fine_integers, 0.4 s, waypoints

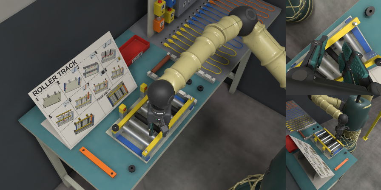R 641 122 123, 0 0 -100, 92 39 0, 37. Base. Camera 424 652 1151, 27 -51 -82, -88 -47 0
64069,12221,12261,-17336,-26153,-31,3674,0,0,0

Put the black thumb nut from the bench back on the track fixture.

66525,21823,11923,-6490,-30734,-56,4177,-2,3,-3
